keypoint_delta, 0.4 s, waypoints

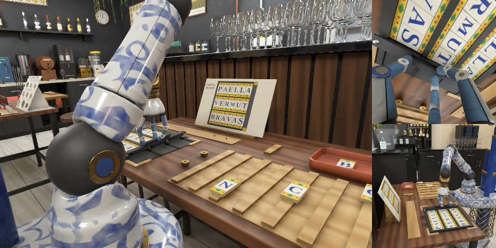R -124 255 807, 2 100 3, 70 -3 72, 40, tips 0 -56 147, 11 9 146, -11 9 146. Base. Camera 291, -1 25 97, 100 4 0

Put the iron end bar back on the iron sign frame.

R503508502499499501494502494t500506500i473494484m527494483 B500499500
